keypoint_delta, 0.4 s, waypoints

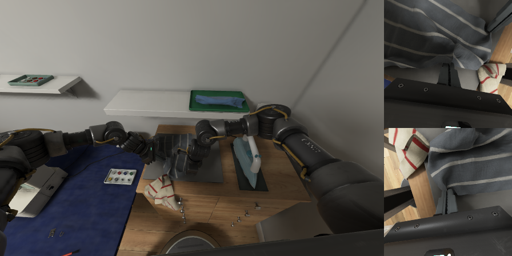R -25 631 313, -27 96 0, 2 0 100, 2. L -171 625 379, 49 87 11, 22 0 -98, 2. Base. Head -5 45. Camera 1524, 0 71 71, 100 0 0

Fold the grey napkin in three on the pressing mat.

R501500499499499497499499506 L485489467495502523481502527 B500500500
